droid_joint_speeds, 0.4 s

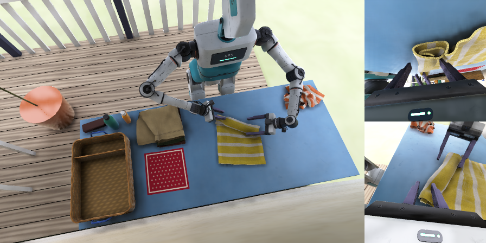R joints 76 58 -104 121 -80 27 -40, 367 -46 36, 7 76 -65, 100 -8 1, 39. L joints 63 35 -72 66 120 -82 -93, 481 98 30, -30 -71 -64, 92 -39 0, 96. Torso joints 330. Base. Camera 850 -400 1296, -37 6 -93, 22 98 -3

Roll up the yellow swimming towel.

[0.00, 0.00, 0.00, 0.00, 0.00, 0.00, 0.00, 0.69, 0.00, -0.02, 0.00, -0.03, 0.00, -0.01, -0.02, 0.52, 0.000, 0.000, 0.000, 0.000]
